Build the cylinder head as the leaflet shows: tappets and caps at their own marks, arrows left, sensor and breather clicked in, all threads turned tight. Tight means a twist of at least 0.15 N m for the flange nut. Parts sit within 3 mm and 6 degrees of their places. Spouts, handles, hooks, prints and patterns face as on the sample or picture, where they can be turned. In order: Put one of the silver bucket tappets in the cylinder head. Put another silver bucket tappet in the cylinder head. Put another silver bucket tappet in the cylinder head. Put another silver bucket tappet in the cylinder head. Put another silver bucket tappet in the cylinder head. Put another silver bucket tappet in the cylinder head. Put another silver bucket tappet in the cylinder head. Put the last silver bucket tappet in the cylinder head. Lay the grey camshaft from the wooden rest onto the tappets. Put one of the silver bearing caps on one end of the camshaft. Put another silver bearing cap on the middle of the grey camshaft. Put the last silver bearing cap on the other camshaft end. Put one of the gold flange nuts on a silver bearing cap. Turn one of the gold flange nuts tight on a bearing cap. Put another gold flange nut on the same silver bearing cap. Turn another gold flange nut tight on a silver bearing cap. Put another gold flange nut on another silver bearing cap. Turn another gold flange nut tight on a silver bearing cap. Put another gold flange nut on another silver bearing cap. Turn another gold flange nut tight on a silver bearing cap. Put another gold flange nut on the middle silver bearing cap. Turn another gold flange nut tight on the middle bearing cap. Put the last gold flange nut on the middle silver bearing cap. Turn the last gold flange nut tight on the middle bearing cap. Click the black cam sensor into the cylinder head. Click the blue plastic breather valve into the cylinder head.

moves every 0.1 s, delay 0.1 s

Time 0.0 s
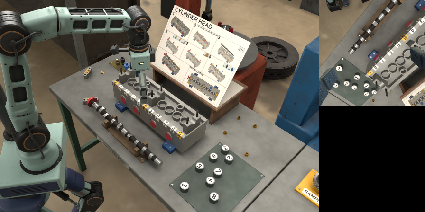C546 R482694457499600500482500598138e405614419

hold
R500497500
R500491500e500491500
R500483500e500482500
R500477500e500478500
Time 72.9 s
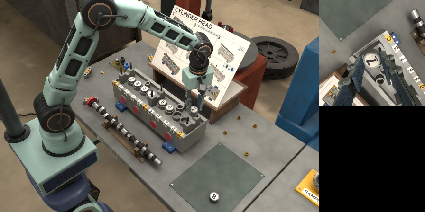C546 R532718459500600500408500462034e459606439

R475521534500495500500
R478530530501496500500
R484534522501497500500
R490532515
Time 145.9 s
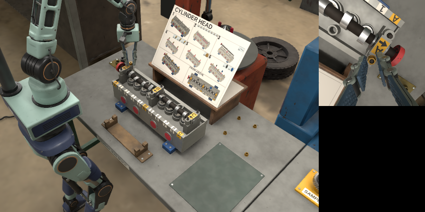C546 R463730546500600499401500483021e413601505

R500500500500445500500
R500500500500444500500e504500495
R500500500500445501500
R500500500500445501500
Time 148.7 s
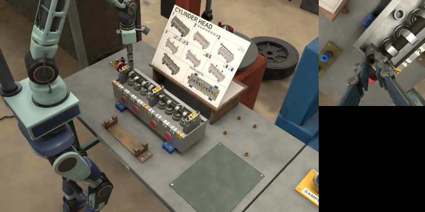C546 R463729546500600500520500402013e423601494

R500500500500556500500
R500500500500555500500
R500500500500555500500
R500500500500555500500
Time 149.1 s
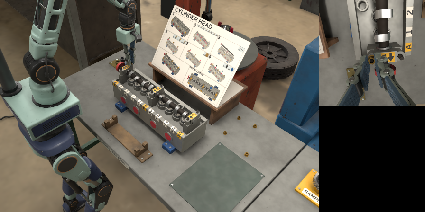C546 R463729546500600500441500419013e420601497

R500500500500555500500
R500500500500555500500
R500500500500556500500
R500500500500556500500
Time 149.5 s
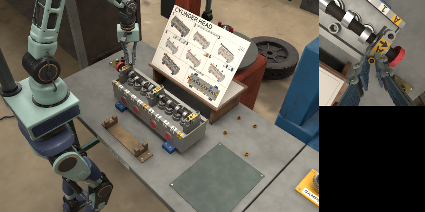C546 R463729546500600500401500489013e418601500

R500500500500556500500
R500500500500555500500
R500500500500555500500
R500500500500555500500
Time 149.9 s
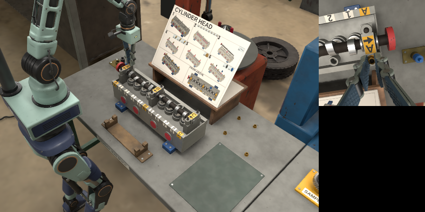C546 R463729546500600500425500566013e415601503

R500500500500556500500
R500500500500556500500
R500500500500555500500
R500500500500556499500
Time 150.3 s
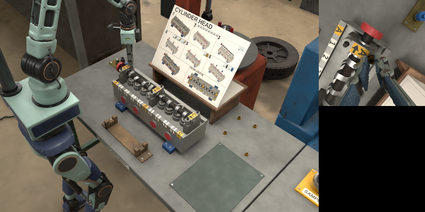C546 R463730546499600500508500600013e412601505

R500500500500555499500
R500500500500556500500
R500500500500556500500
R500500500500555499500
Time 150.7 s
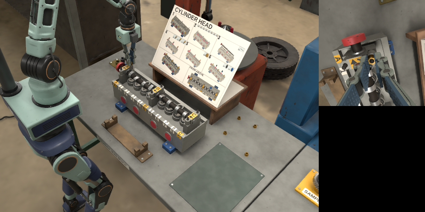C546 R463730546499600500579501561013e409602509

R500500500500555499500
R500500500500555499500
R500500500500555499500
R500500500500553499500
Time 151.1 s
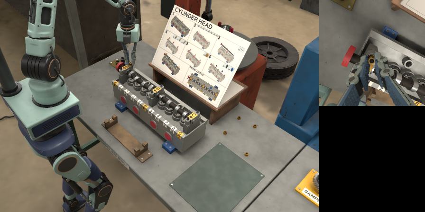C546 R462730546499600500600501494013e405603513

R500500500500540499500
R500500500500524499510
R500500500500511500508
hold
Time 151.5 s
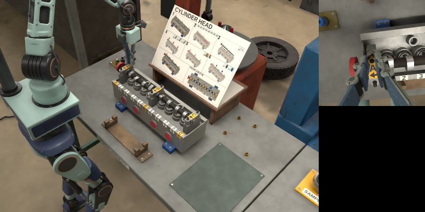C546 R462730546499600500578500437016e402604516

hold
R500500500500496499500
R500500500500480500500
R500500500500462500500
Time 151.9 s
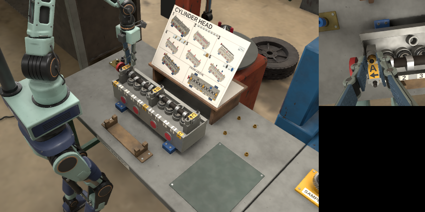C546 R462730546500600500581500441021e402604516

R500500500500451500500
R500500500499447500500
R500500500499445500500
R500500500500445501500
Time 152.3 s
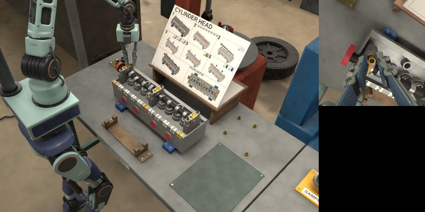C546 R462730546500600499600500510021e405603512

R500500500500445501500
R500499500500444501500
R500500500500444500500
R500500500500444500500
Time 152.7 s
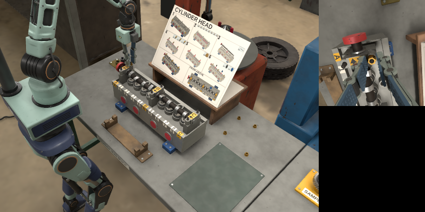C546 R463730546500600499560501580021e409602508

R500500500500444501500
R500500500500445501500
R500500500500445500500
R500500500500445500500
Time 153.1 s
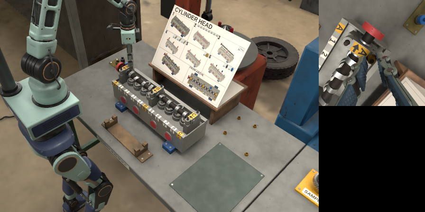C546 R463730546500600500481500598021e413601505

R500500500500445500500
R500500500500444500500
R500500500500444501500
R500500500500445501500e505500496
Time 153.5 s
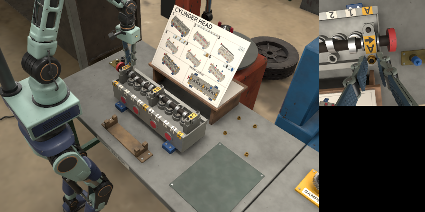C546 R463730546500600500415500552021e416601502

R500500500500445500500
R500500500500444500500
R500500499500445500500
R500500500500445500500
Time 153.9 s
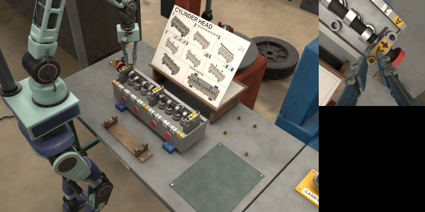C546 R463730546500600500404499473021e418601500

R500500500500444500500
R500500500500445500500
R500500500500445500500
R500500500500445500500
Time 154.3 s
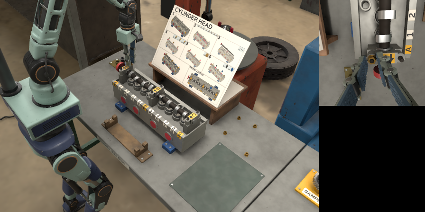C546 R463730546500600499455499411021e421601497

R500500500500444500500
R500500500500445501500
R500500500500445501500
R500500500501447500500
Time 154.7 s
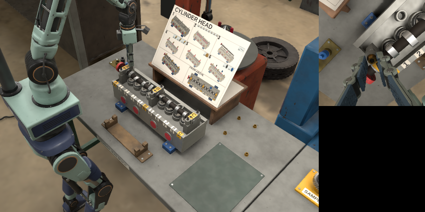C546 R463730546499600499535499406021e424602493

R500500500501460500500
R500500500500476500500
R500500500500489500500
hold
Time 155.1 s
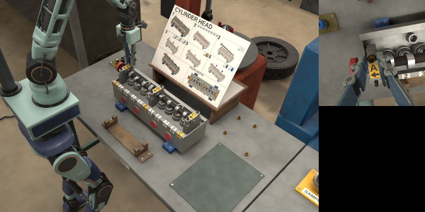C546 R463730546500600499575500434021e427602491

hold
R500500500500500500479
hold
hold
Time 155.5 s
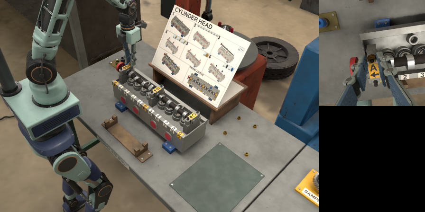C546 R463730546500600500577500437019e427602490

hold
hold
hold
hold
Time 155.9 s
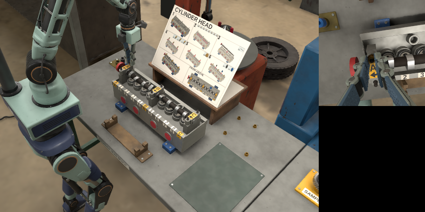C546 R463730546500600500577500437013e427602490

hold
R500500500500518500500
R500500500500537500500
R500500500500546500500
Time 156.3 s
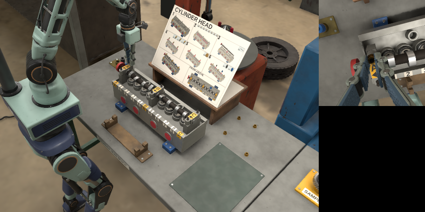C546 R463730546500600500564500423013e427602491

R500500500500549500500
R500500500500551500500
R500500500500551500500
R500500500500552500500
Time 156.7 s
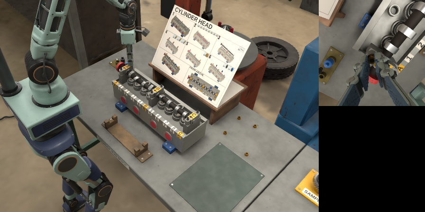C546 R463730546500600500496500400013e424601494

R500500500499551500500
R500500500499551500500
R500500500500551500500
R500500500500552500500
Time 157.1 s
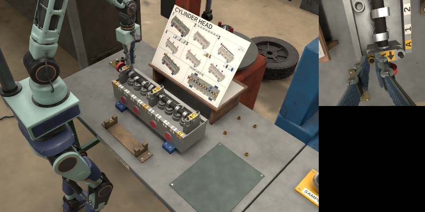C546 R463730546500600500428500431013e421601497

R500500500500551500500
R500500500500551500500
R500500500500551500500
R500500500500551500500
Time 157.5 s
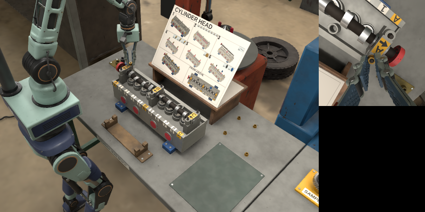C546 R463730546500600500400500490013e418601499

R500500500500551500500
R500500500500552500500
R500500500500551500500
R500500500500551500500
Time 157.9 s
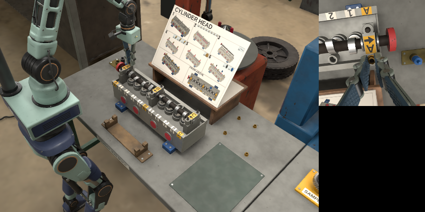C546 R463730546500600500428500570013e416601502

R500500500500549500500
R500500500500537500500
R500500500500522500500
R500500500500510500500
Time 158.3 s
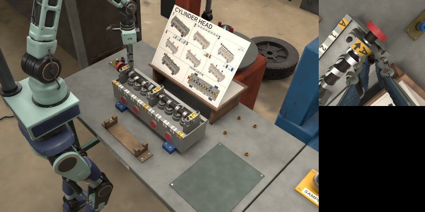C546 R463730546500600500482500598013e413601504

hold
hold
R500500500500518500500
R500500500500536500500
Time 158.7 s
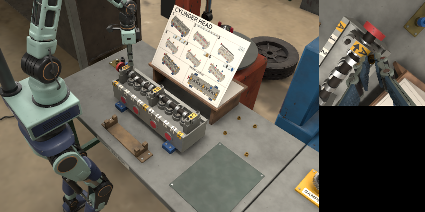C546 R463730546499600500490500599013e413601505

R500500500500545500500
R500500500500549500500
R500500500500550499500
R500500500500550499500
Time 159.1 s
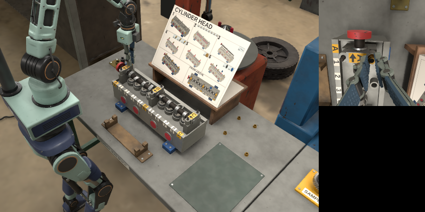C546 R463730546499600500548500588013e411601507

R500500500500551500500
R500500500500548500500
R500500500500536499500
R500500500500521499500
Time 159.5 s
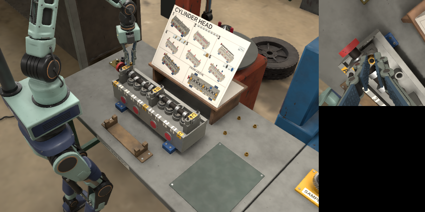C546 R463730546499600500596501526013e408602510

R500500500500510500500
hold
hold
R500500500500500500510
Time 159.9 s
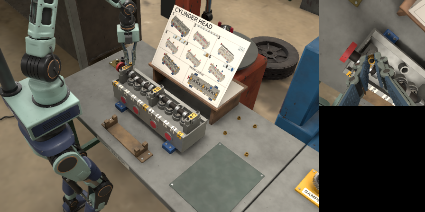C546 R463730546499600500599501513013e407602511

R500500500500500500508
hold
hold
R500500500500497500500
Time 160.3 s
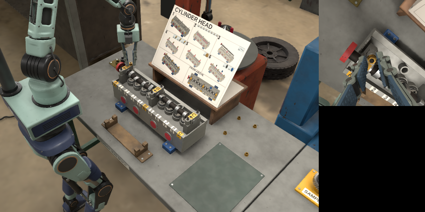C546 R463730546499600500599501513021e407602511

R500500500500482500500
R500500500500465500500
R500500500500454500500
R500500500500451500500
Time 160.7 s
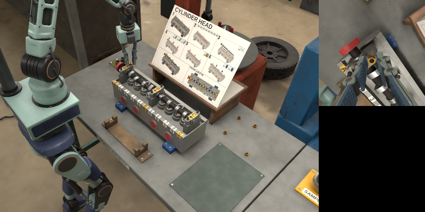C546 R463730546499600500592501539021e408602510

R500500500500449500500
R500500500500448500500
R500500500500449500500
R500500500499449500500
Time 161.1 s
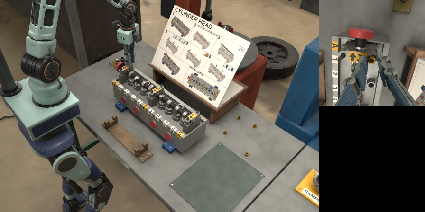C546 R463730546500600500531500595021e411601507

R500500500499449500500
R500500500500449501500
R500500500500448501500
R500500500500448500500
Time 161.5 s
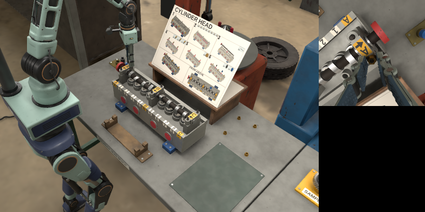C546 R463730546500600499456500590021e414601504

R500500501500449500500
R500500500500449500500
R500500500500449501500
R500500500500451501500
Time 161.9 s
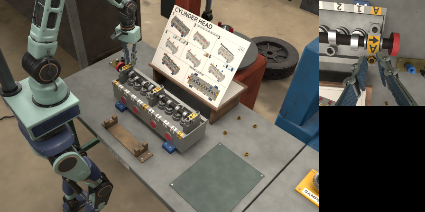C546 R463730546500600499410500543021e417601501

R500500500500463500500
R500500500500478500500
R500500500500490500500
hold
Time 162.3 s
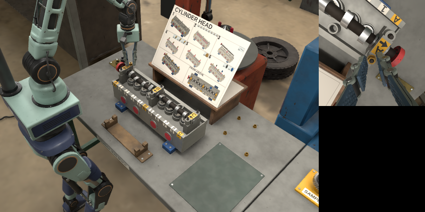C546 R463730546500600499401499488021e419601499

hold
R500500500500500500479
hold
hold
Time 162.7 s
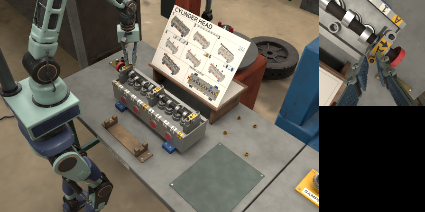C546 R463730546500600499401500487014e419601499

hold
hold
hold
hold
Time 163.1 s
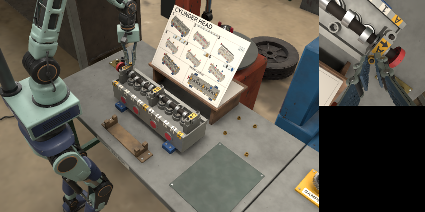C546 R463730546500600499401499487013e419601499

hold
R500500500500518500500
R500500500500536500500
R500500500500546500500
R500500500500549500500
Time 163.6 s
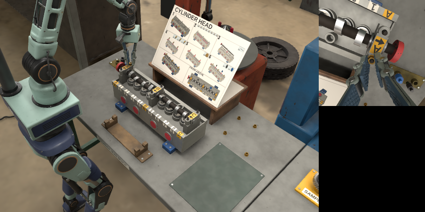C546 R463730546499600500402500521013e418601500

R500500500500550499500
R500500500500551499500
R500500500500553500500
R500500500500550500500
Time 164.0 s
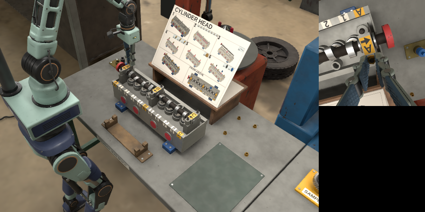C546 R463730546500600500442500581015e415601502

R500500500500538500500
R500500500500523500500
R500500500500511500500
hold
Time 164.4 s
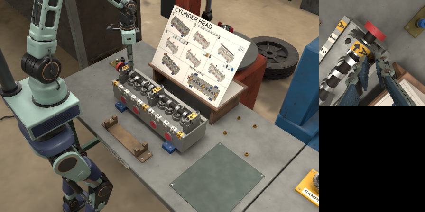C546 R463730546500600499486500599014e414601504

hold
R500499500500508500500
R500499500500516500500
R500499500500515500500
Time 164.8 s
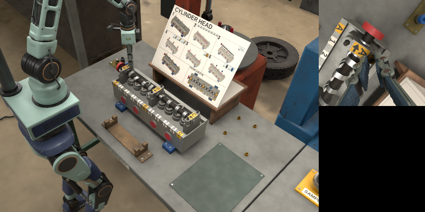C546 R463730546500600499492501600014e413601505

R500499500500509500500
R500499500500504500500
hold
hold
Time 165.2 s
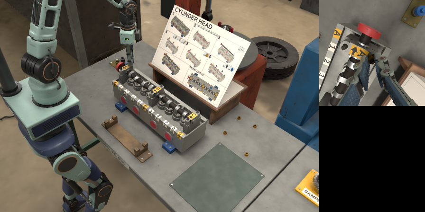C546 R463730546499600499508501600013e413601505

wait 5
R500498500500518500500
R500498500500536499500
R500499500500547499500
R499499500500551500500
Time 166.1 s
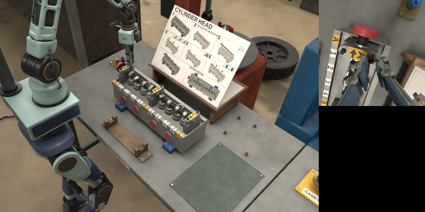C546 R463730546500600499532501595014e412601506

R500499500500552500500
R500499500500552499500
R500499500500551499500
R500499500500548500500
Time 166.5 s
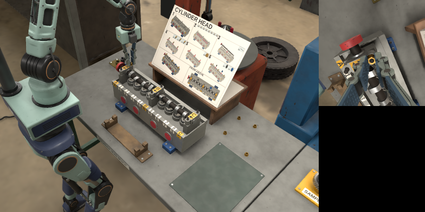C546 R463730546500600499588501547014e409602509

R500499499500537500500
R500499499500523499500e493501505
R500499500500511499500
R500499500500504500500
